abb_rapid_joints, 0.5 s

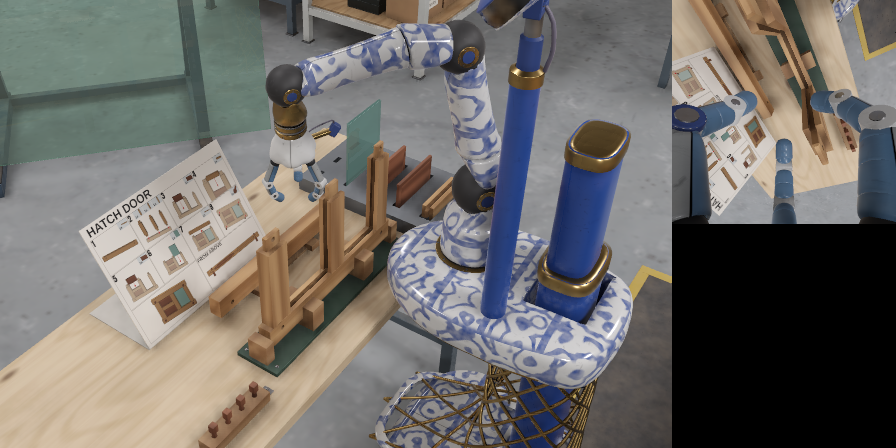R joints -46 6 4 94 -8 83 -70, 353 269 324, 4 -13 -99, -51 85 -13, 56, tips 0 -36 147, 31 18 146, -31 18 147. Torso joints 511. Base. Camera -423 1317 1286, 42 -65 -63, -84 -54 0
MoveAbsJ [-46.1,6.0,3.6,94.5,-7.8,83.0,-69.8], vmax, fine, tool0;
g_MoveTo 55.6;
Set_thumb [0.0,-35.8,146.7];
Set_index [31.0,17.7,146.4];
Set_middle [-31.1,18.0,146.7];
Set_torso [511.1];
Set_base [0.0,0.0,0.0];

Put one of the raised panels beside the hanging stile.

MoveAbsJ [-35.9,-14.8,-3.0,115.4,-6.1,71.3,-57.0], vmax, fine, tool0;
g_MoveTo 55.8;
Set_thumb [0.0,-35.9,146.7];
Set_index [31.0,18.4,146.3];
Set_middle [-31.1,18.2,146.7];
